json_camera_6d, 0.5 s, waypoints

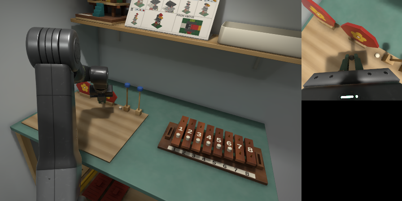R -266 2 998, -18 52 84, 97 -3 23, 16. Base. Camera 606, 9 -85 -51
{"arm": {"position": [-0.266, 0.002, 0.998], "rotation": [-0.146, -0.855, 0.497, 0.972, -0.032, 0.232], "gripper": 0.016}, "base": [0.000, 0.000, 0.000]}

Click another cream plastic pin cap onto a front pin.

{"arm": {"position": [-0.089, 0.048, 0.917], "rotation": [0.004, -0.849, 0.528, 0.995, 0.057, 0.085], "gripper": 0.000}, "base": [0.000, 0.000, 0.000]}
